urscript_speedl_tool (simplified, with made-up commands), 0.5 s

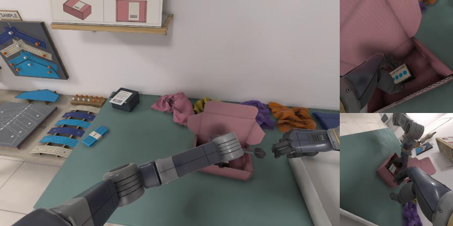R 394 497 334, -13 95 28, -98 -16 10, 31, tips 15 24 125, 24 70 125, 6 70 125, -10 41 65, -22 40 59. L 202 590 391, 0 100 0, -23 0 -97, 55, tips 15 -11 124, 24 -82 126, 6 -82 125, -10 -41 65, -21 -40 58. Base. Head 8 42. Camera 1422, 0 67 74, 100 0 0

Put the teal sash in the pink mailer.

right: speedl(in_tool([0.000, 0.000, 0.000, 0.00, 0.00, 0.00]), a=5)
right: rq_move(173)
right: set_thumb([0.000, 0.000, 0.000])
right: set_index([0.000, 0.000, 0.000])
right: set_middle([0.000, 0.000, 0.000])
right: set_ring([0.000, 0.000, 0.000])
right: set_little([0.000, 0.000, 0.000])
left: speedl(in_tool([-0.022, 0.003, -0.133, 0.00, 0.00, -0.04]), a=5)
left: rq_move(63)
left: set_thumb([0.000, 0.017, 0.000])
left: set_index([0.000, -0.019, 0.000])
left: set_middle([0.000, -0.019, 0.000])
left: set_ring([0.000, 0.000, 0.002])
left: set_little([0.000, 0.002, 0.004])
set_base([0.000, 0.000, 0.000])
set_head([0.00, 0.00])
